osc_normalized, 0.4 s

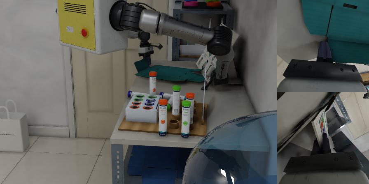R 609 -267 927, 70 70 -11, -58 65 49, 5. L 606 222 885, 2 -17 -98, -99 -16 1, 0. Base. Camera -1097 -1389 1528, 67 66 -34, 70 -71 0

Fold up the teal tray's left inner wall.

[-0.005, 0.000, 0.000, 0.000, -0.003, -0.010, 1.00, 0.186, -0.003, 0.000, -0.008, -0.001, -0.088, 1.00, 0.000, 0.000, 0.000]
